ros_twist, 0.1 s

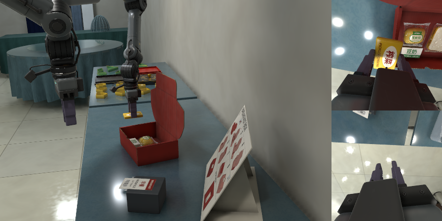R 220 -400 1146, 0 0 -100, 65 -76 0, 26. L 87 341 920, 0 0 -100, 53 -85 0, 59. Base. Camera 804 -1285 1479, -30 90 -30, 95 31 -4

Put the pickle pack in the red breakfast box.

right_twist: {linear: {x: 0.000, y: 0.000, z: 0.000}, angular: {x: 0.00, y: 0.00, z: 0.00}}
right_gripper: {position: 0.026}
left_twist: {linear: {x: 0.147, y: -0.180, z: -0.010}, angular: {x: 0.08, y: -0.04, z: 0.15}}
left_gripper: {position: 0.057}
cmd_vel: {linear: {x: 0.000, y: 0.000}, angular: {z: 0.00}}
